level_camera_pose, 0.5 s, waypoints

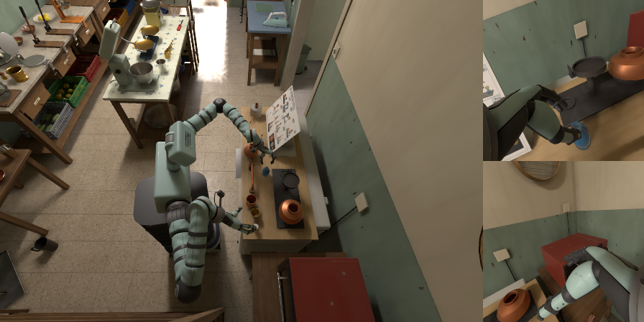R 53 879 296, 67 61 42, 55 -2 -84, 81, tips 13 -10 103, 18 89 104, 3 90 105. L 193 1104 715, 3 91 -41, -100 0 -8, 44, tips 13 -11 105, 18 -68 105, 4 -68 105. Base. Camera 1245, 3 84 55, 100 -4 0
R513720324567561542555498416081t500500500i500500500m500500500 L548776429503591459400500492044t500500500i500500500m500500500 B500500500

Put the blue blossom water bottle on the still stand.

L549787428504591458400500492029t500492500i500505500m500503500
